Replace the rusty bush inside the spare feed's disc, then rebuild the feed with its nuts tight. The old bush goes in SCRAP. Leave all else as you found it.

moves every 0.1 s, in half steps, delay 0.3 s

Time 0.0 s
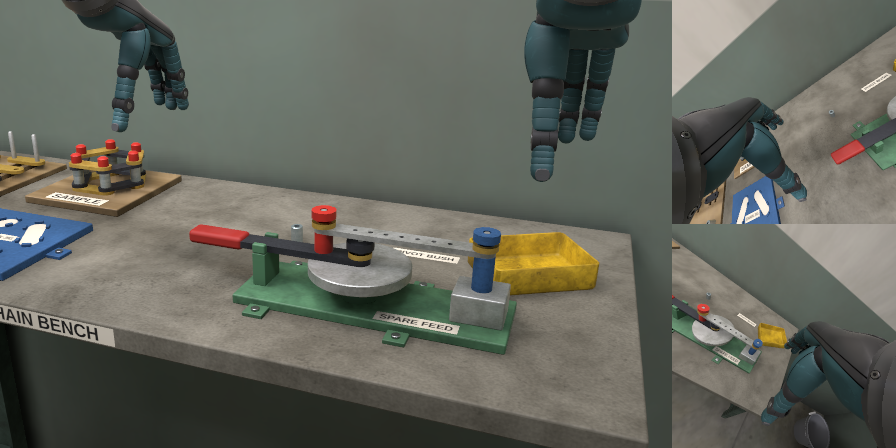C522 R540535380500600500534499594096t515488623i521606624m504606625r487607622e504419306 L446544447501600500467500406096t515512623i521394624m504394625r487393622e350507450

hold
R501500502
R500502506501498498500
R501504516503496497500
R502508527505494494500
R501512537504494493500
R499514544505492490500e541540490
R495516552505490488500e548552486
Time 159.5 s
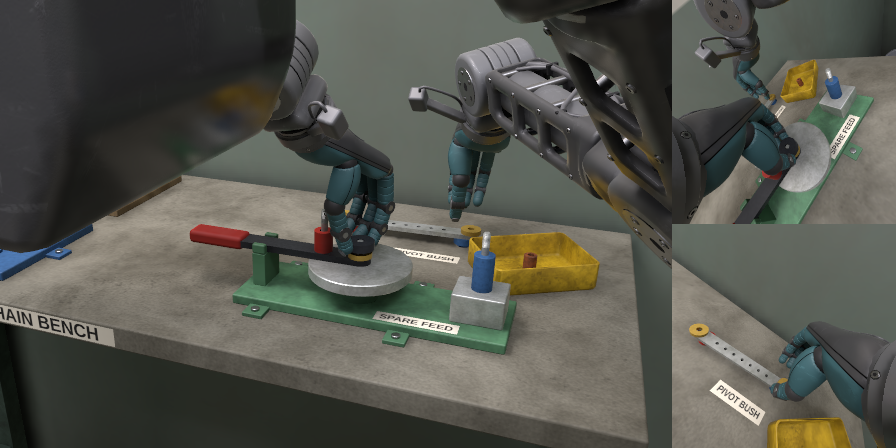C522 R541580468492599506520496598035t515522624i521572626m504572625r488573621e559536352 L506574426500600500428500431020t516471624i519433625m503439624r488443620e399514428

Lt500502500i500497500m500497500r500498500
Lt500504500i499496500m500496500r500495500
Lt499510500i500490500m500488501r500485501
Li501492500m500487501r500484501
Lt499506500i502498500
Lt500501500m500497500
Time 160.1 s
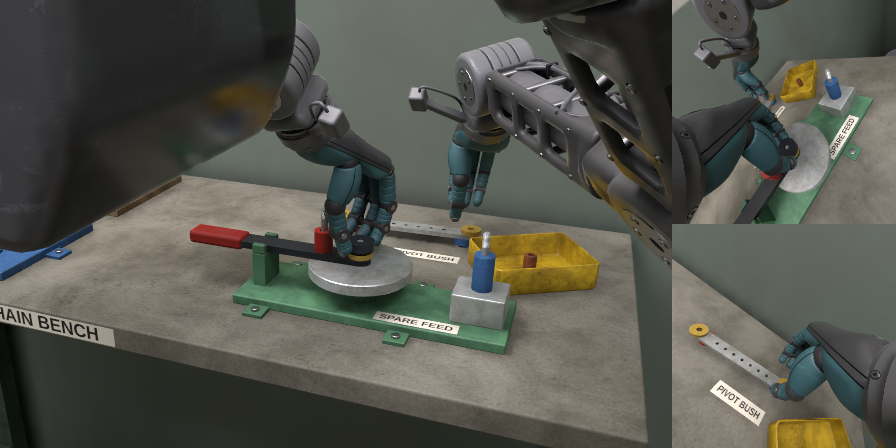C522 R541580468492599506520496598035t515522624i521572626m504572625r488573621e559536352 L506574425500600500428500431027t516474624i519430625m503436624r488441620e399514428

L500498500r500498500
Lt500499500m501501500
hold
L500498500
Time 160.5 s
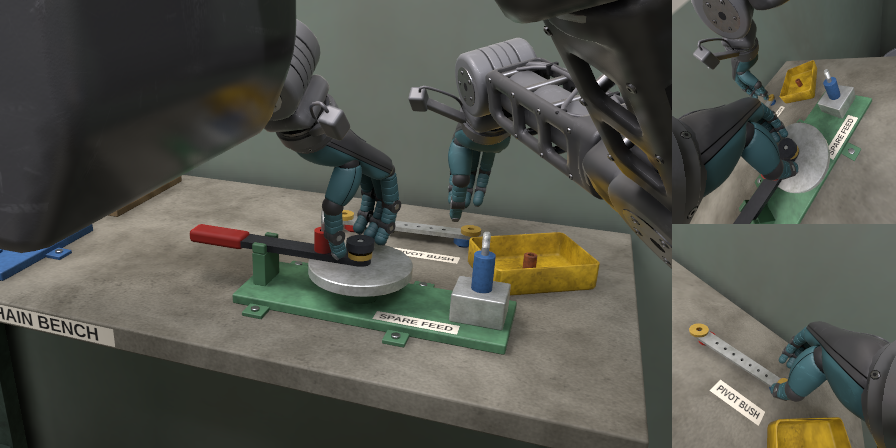C522 R541580468492599506520496598035t515522624i521572626m504572625r488573621e559536352 L506574425500600500427500431044t515482624i521424625m503423625r487425621e399514428

L500496500
L500494500
L500488500
L500480500
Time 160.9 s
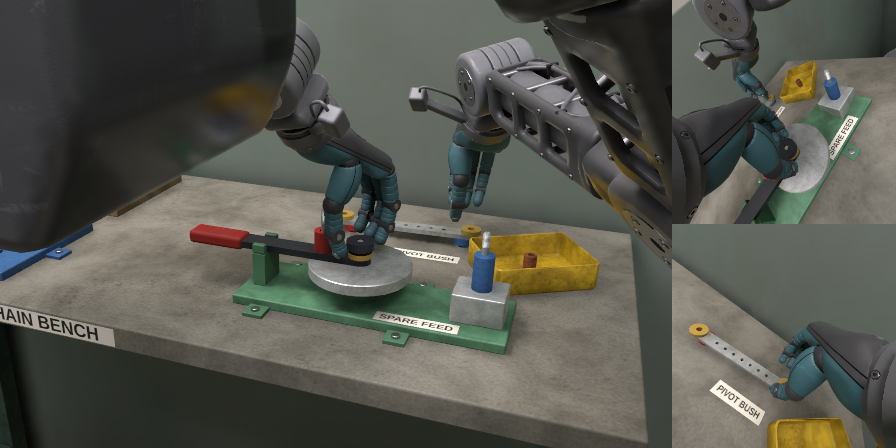C522 R541580468492599506520496598035t515522624i521572626m504572625r488573621e559536352 L506574425500600500428500431042t515482624i521425625m504424625r487424621e399514428

L501480502
hold
hold
hold
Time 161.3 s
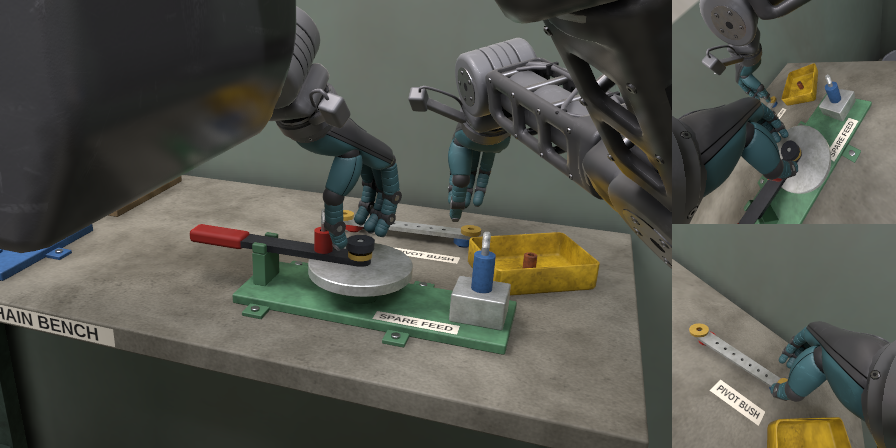C522 R541580468492599506520496598035t515522624i521572626m504572625r488573621e559536352 L506571425500600500427500431042t515482624i521425625m504424625r487424621e399513428

R480502508 L500480500
R458506515 L498458501r500501500
R432508525 L487444506t500494500i500504500m500501500
R426510526 L472450513500498500500t499500500i500501500m499500500e472472511
R436512523 L447468524498494501500t500492499i500505499m500503500e448474507
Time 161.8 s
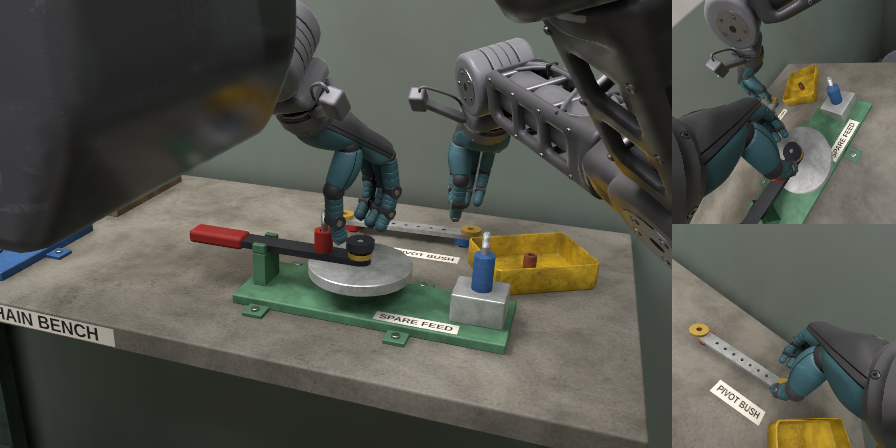C522 R540580468492600506520496598035t515522624i521572626m504572625r488573621e558536353 L506569425500600500428500431042t515482624i521425625m504424625r487424621e399512429

R458516515 L426490537498490501500t500502500i500499500m500501500e427482501
R483510505 L411504544500488500500e410490494
R494504500 L406506543500488500500e409488488
L406506543500490500500
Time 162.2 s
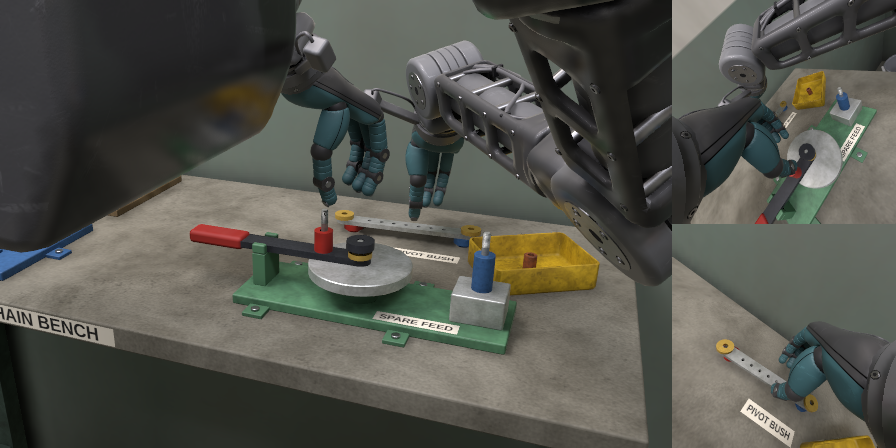C522 R528582473492599506520496598035t515522624i521572626m504572625r488573621e550537358 L503560427500600500428500431038t515479624i521427625m504425625r487425621e393507431

L407506545498490501500
L411506544500490500500
L418504539500490500500
L440508529501492502500
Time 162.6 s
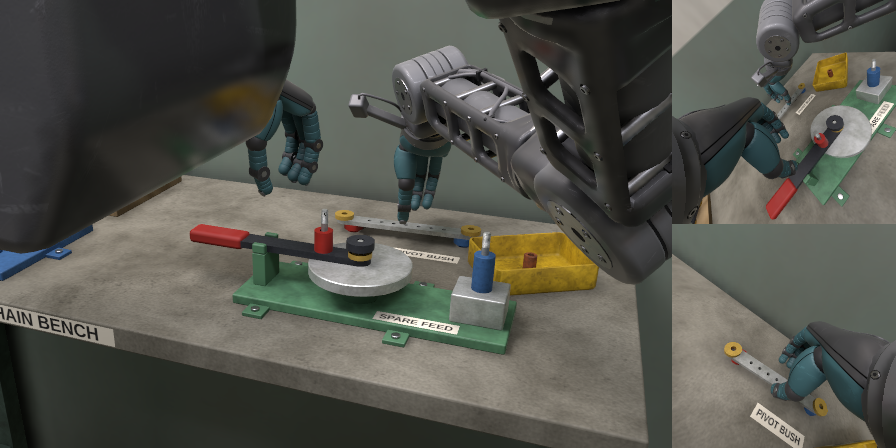C522 R524583474492600506520496598035t515522624i521572626m504572625r488573621e548537359 L483560436500600500434500425039t515480624i521426625m504426625r487425621e375505428

L463510517
L486508508500498500500
hold
hold
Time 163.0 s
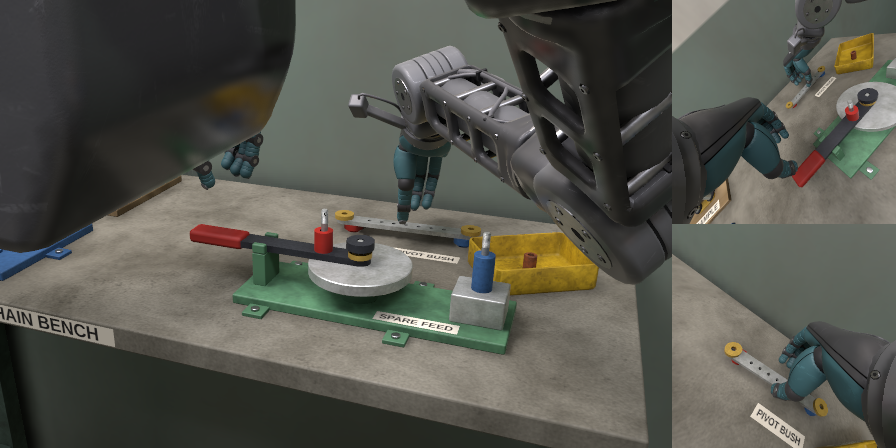C522 R524583474492599506520496598035t515522624i521572626m504572625r488573621e548537359 L466562444500600500439500420039t515480624i521426625m504426625r487425621e360503423

hold
hold
hold
R500514500
R500528500
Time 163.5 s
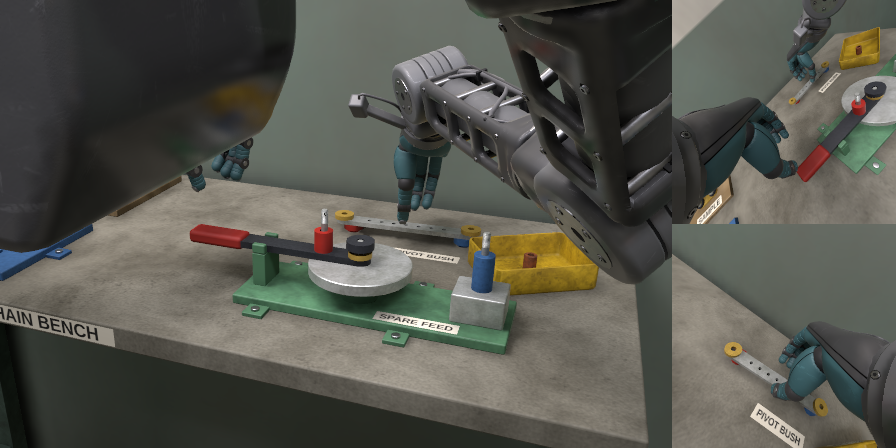C522 R524583474492600506520496598035t515522624i521572626m504572625r488573621e548537359 L464563445500600500440500420039t515480624i521426625m504426625r487425621e358503422

R499534498
R499530498
R500518500
hold
hold
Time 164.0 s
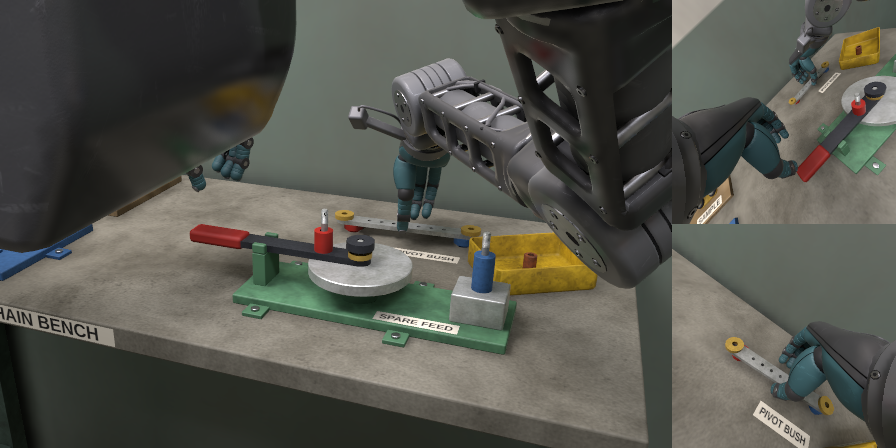C522 R524587474492600506520496598035t515522624i521572626m504572625r488573621e547538359 L464563445500600500440500420039t515480624i521426625m504426625r487425621e358503422

Rt500506500i500493500m500494500r500494500
Rt500512500i500488500m500488500r500488500
Rt500504500i500496500m500497500r500493500
Rt500509498i500495499m500497499r500494500
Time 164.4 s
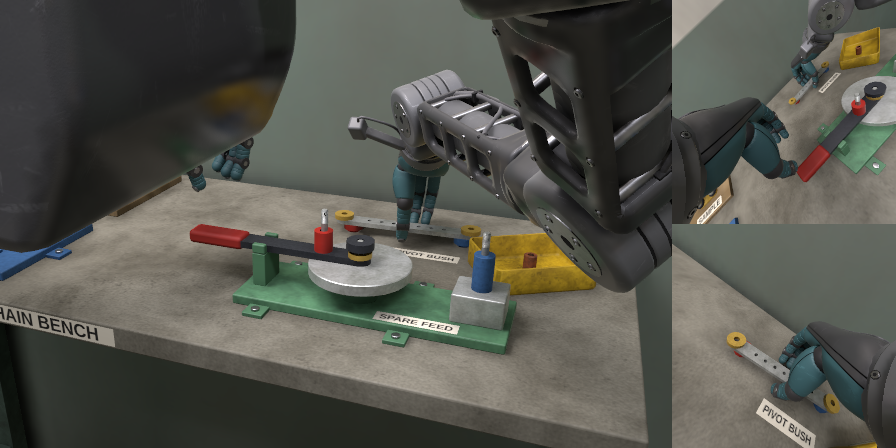C522 R524590474492600506520496598035t515522624i521572626m504572625r488573621e547539359 L464563445500600500440500420039t515480624i521426625m504426625r487425621e358503422

Rt502519494i499490496m500496498r500497500
Rt503529489i499483494m500492497
Rt503527489i499483494m500493497r500495498
Rt503528489i500481494m500491497r500494498
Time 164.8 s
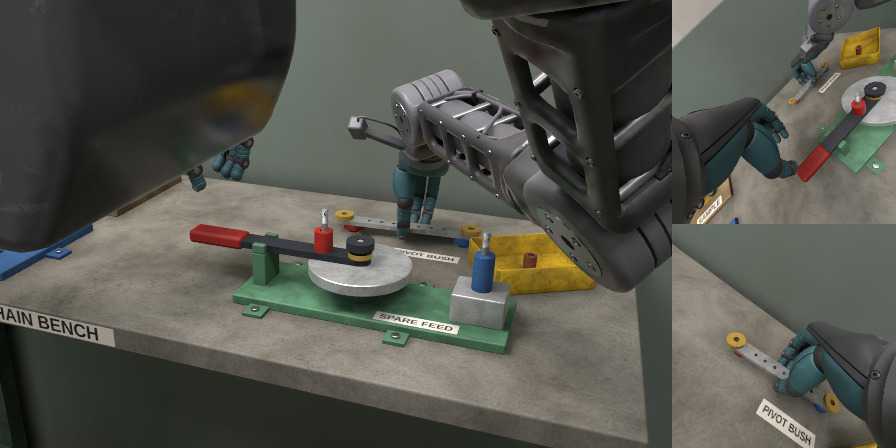C522 R524590474492600506520496598019t515530624i521565626m504565625r488562622e547539359 L464563445500600500440500420039t515480624i521426625m504426625r487425621e358503422

Ri500481493
Rr501496499
Rt502528488m501493497
hold
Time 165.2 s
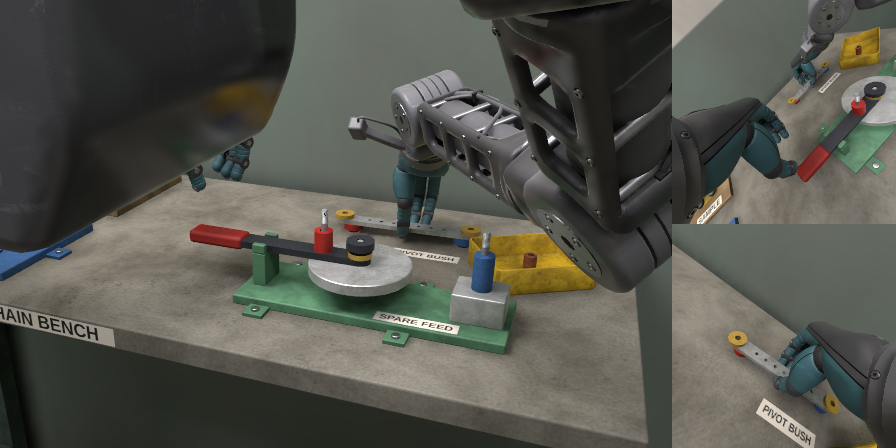C522 R524590474492600506520496598016t516532624i521564626m504562625r487561621e547539359 L464563445500600500440500420039t515480624i521426625m504426625r487425621e358503422

R500488500
R499468498
R499448484
R496440459
R492444431 L500500500
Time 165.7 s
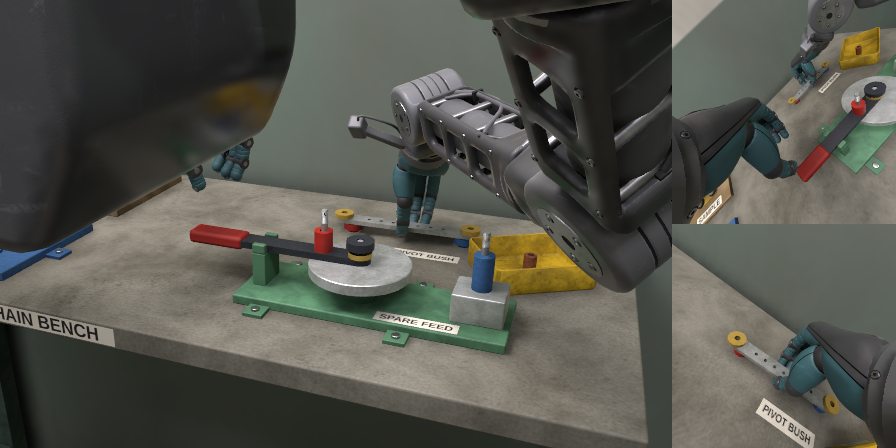C522 R524589474492600506520496598016t516532624i521563625m504562625r488560621e547539359 L464563445500600500440500420039t515480624i521426625m504426625r487425621e358503422

R488448412500502500500e545510441
R488452403500504500500e545508436
R488452403t501528488r500496498
R488454403498502501500
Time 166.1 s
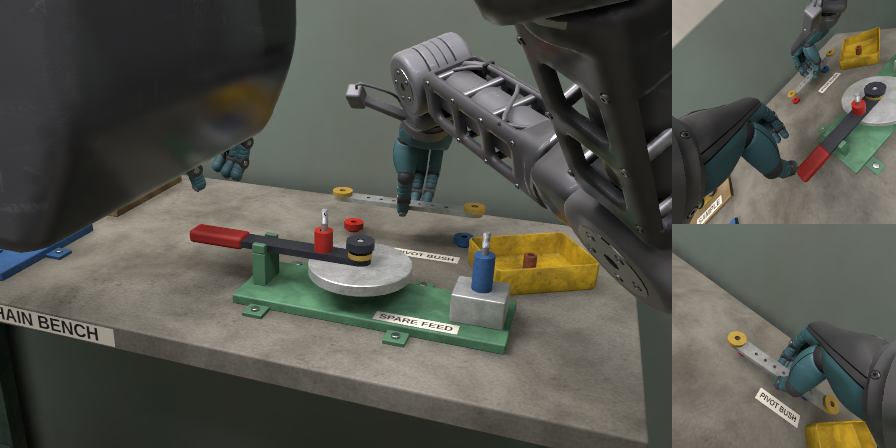C522 R523578464492599506520495598016t516532624i521563625m504562625r488561622e552540353 L464563445500600500440500420039t515480624i521426625m504426625r487425621e358503422

R487452402498502501500
R488452403498504501500
R488454405
R489464416498502501500
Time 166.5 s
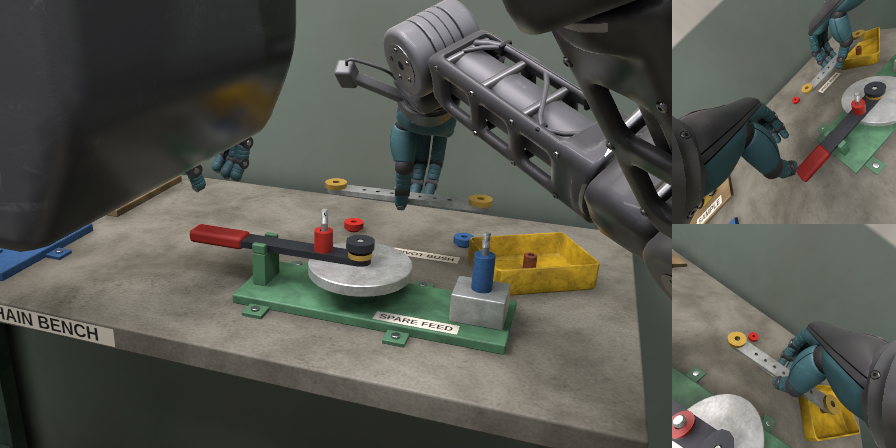C522 R521569447492599507522495597016t516532624i521563625m504562625r488560621e561541340 L464563445500600500440500420039t515480624i521426625m504426625r487425621e358503422

R491478430498502501500
R494498452
R496520474e510498476
R499526490500500500500t500528488r500497499
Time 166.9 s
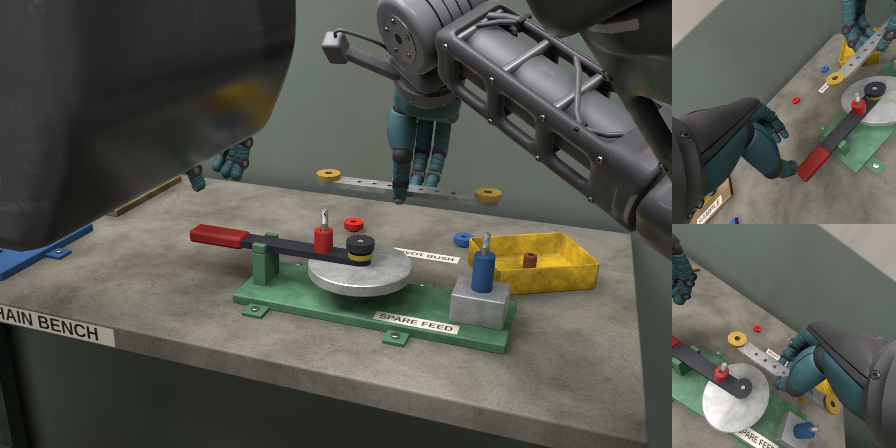C522 R518560426492599507524495597016t516532624i521563625m504562625r488560621e566541329 L464563445500600500440500420039t515480624i521426625m504426625r487425621e358502422

hold
R500502500
hold
hold
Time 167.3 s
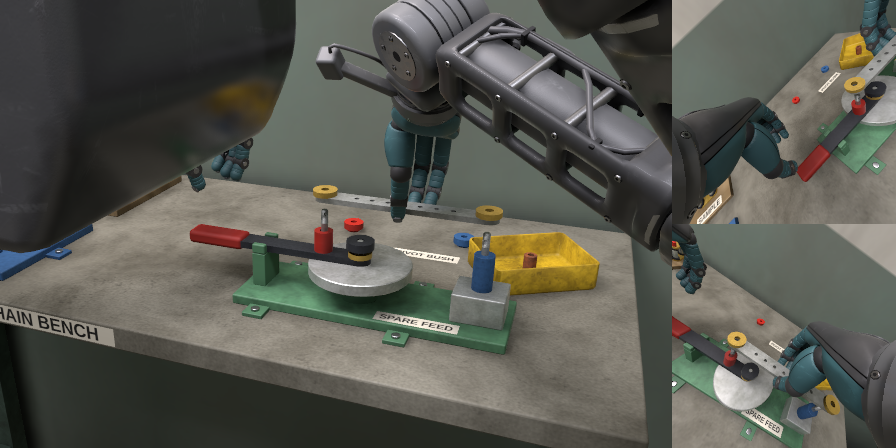C522 R517564421492600506525496597016t516532624i521563625m504562625r487560621e568541324 L464563445500600500440500420039t515480624i521426625m504426625r487425621e358503422

hold
R498508501498500501500
R499516502
R499514502498500501500
R501506502
R501502502
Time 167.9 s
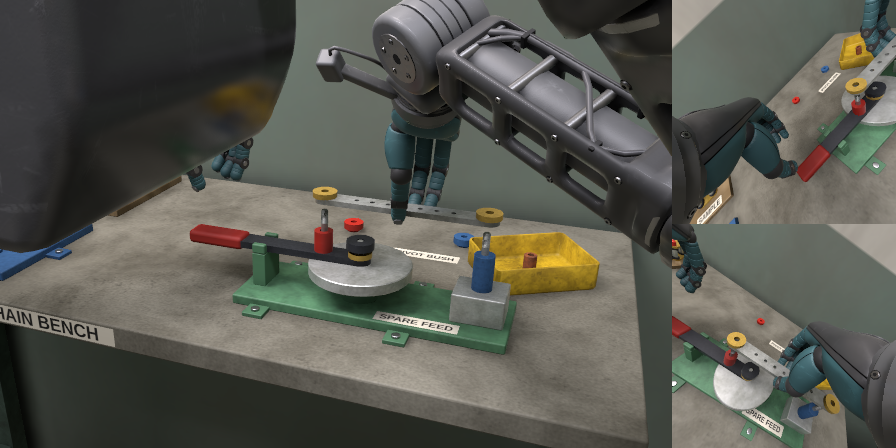C522 R517564421492600506525496597016t515532624i521563625m504562625r487561621e568541323 L464563445500600500440500420039t515480624i521426625m504426625r487425621e358503422

R500502500
hold
R501500496
R501500498
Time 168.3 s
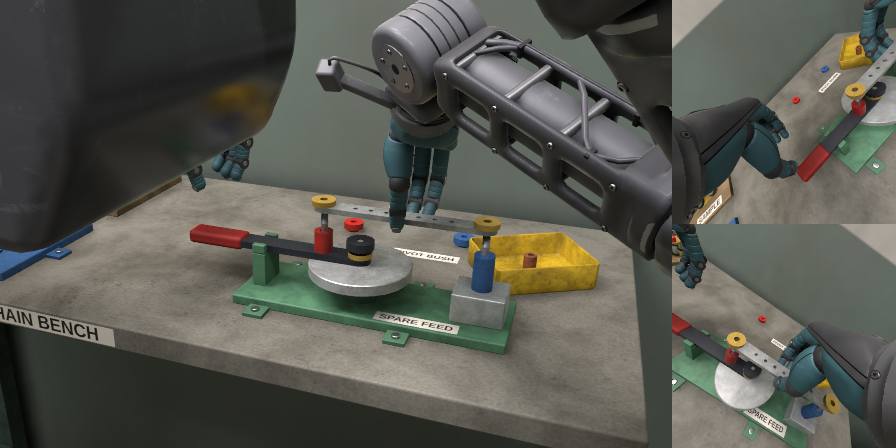C522 R517566422492600505525497597016t515532624i521563625m504562625r487561621e567541323 L464563445500600500440500420039t515480624i521426625m504426625r487425621e358503422

R502500499
R501502504
R499504502
hold
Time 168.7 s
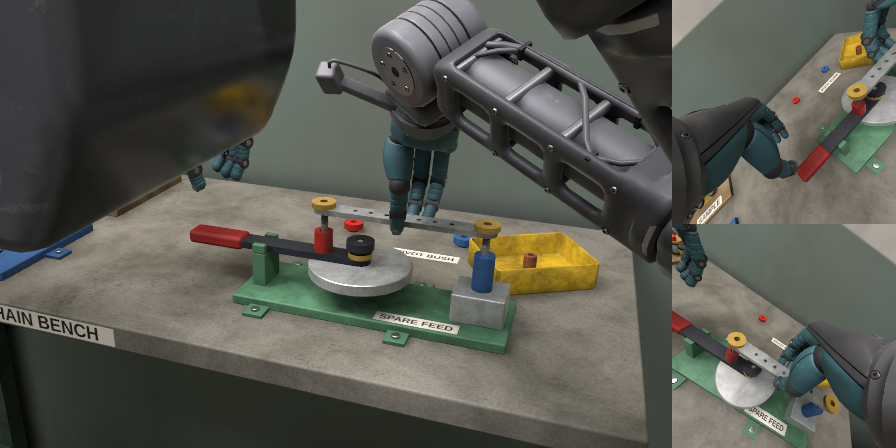C522 R517567421492600505525497597016t515532624i521563625m504562625r487561621e567541323 L464563445500600500440500420039t515480624i521426625m504426625r487425621e358503422

hold
hold
hold
hold
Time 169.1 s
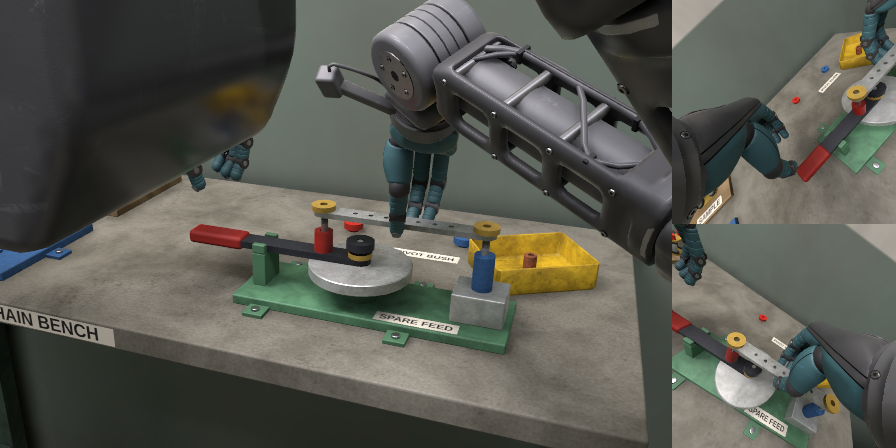C522 R517568421492600505525497597016t515532624i521563625m504562625r487561621e567542323 L464563445500600500440500420039t515480624i521426625m504426625r487425621e358503422

R502506499
R502514499
R502522499
R500524500t500522492i499487496m500494498
R500518500t500507498i500495499m500498499r500499500
R500506500t500499500i500501500m500501500r500501500
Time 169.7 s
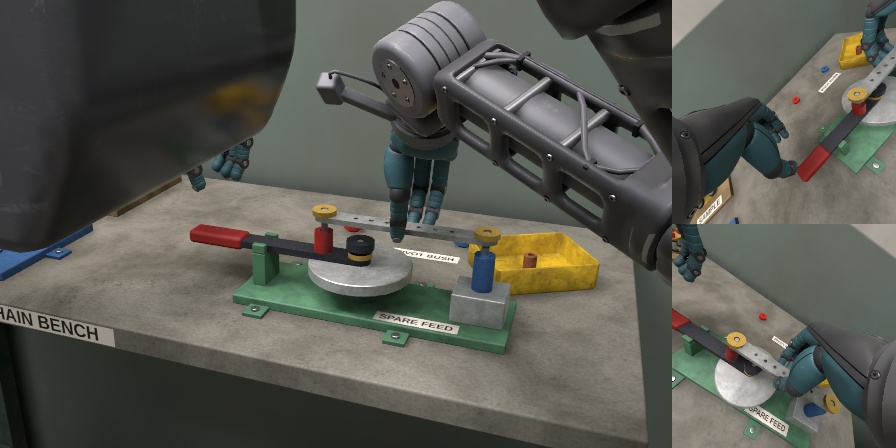C522 R517569421492600505525497597016t515532624i521563625m504562625r487561621e567542322 L464563445500600500440500420039t515480624i521426625m504426625r487425621e358503422

Rt500497500i500503500m500503500r500503500
Rt500496500i500505500m500505500r500506500
Rt500491500i500509500m500509500r500510500
Rt500493500i500505500m500506500
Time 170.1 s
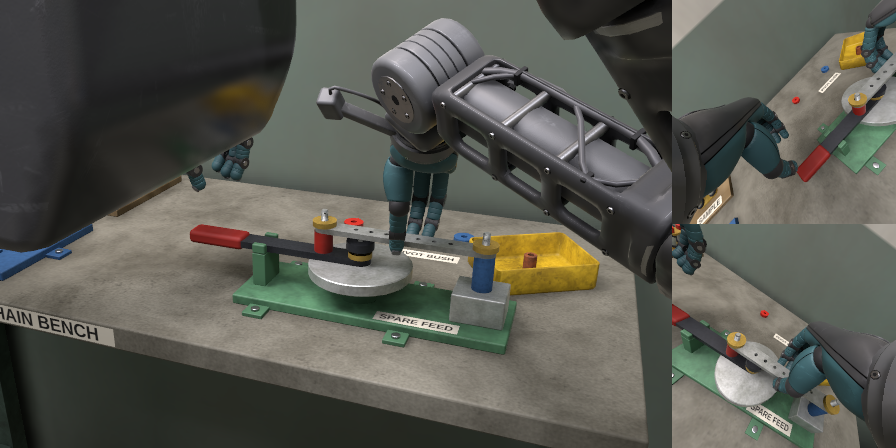C522 R517572421492600505525497597019t516529624i521565626m504563625r487562621e567542321 L464563445500600500440500420039t515480624i521426625m504426625r487425621e358503422

hold
Rt500499500
hold
hold
